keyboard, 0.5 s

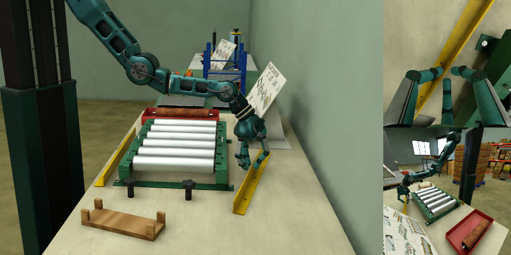R 188 502 1140, 5 100 -2, -94 6 33, 20, tips 0 -18 152, 15 9 153, -16 9 152. Base. Camera 551, 0 32 95, 100 -1 0

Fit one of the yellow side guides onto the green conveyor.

> f12 x6 thumb 0 5 0 index -4 -3 0 middle 4 -2 0
